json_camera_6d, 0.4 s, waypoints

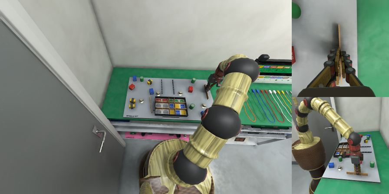R 558 -66 1042, 0 54 84, 100 8 -5, 2. Base. Camera 1736, 0 -54 -84
{"arm": {"position": [0.558, -0.066, 1.042], "rotation": [0.089, -0.841, 0.534, 0.996, 0.076, -0.047], "gripper": 0.002}, "base": [0.000, 0.000, 0.000]}

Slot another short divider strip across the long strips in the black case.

{"arm": {"position": [0.553, -0.099, 0.985], "rotation": [0.089, -0.840, 0.535, 0.996, 0.076, -0.047], "gripper": 0.000}, "base": [0.000, 0.000, 0.000]}
